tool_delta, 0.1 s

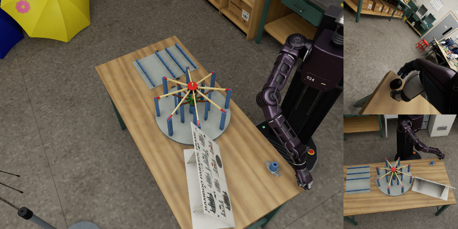R 555 1301 514, 0 100 0, 48 0 -88, 39, tips 13 13 104, 20 65 105, 5 65 105, -9 34 56, -18 33 50. Base. Camera 1310, -5 81 59, 100 6 0

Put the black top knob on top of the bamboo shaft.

R500501500500500500501t500500500i500499500m500500500r500500500l500500499 B500500500
